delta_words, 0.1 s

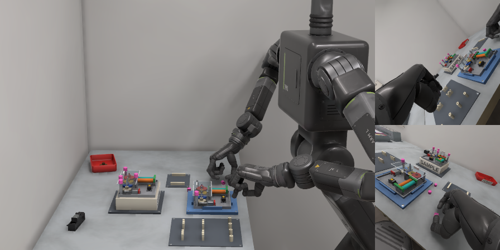R 119 749 1985, 1 92 -38, -98 -7 -19, 9, tips 17 30 107, 18 64 108, 6 43 74, -10 41 66, -21 39 59. L 134 654 1625, -55 82 17, 70 56 -43, 0, tips 21 -44 80, 18 -47 124, 6 -44 74, -10 -40 66, -22 -39 59. Base. Camera 762, 0 27 96, 100 0 0

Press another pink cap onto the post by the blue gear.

R down 9 near 1 open 1t500500500i500500500m500500500r500500499l500500499 L right 0t500500499i499500500m500500500r500500500l500500500
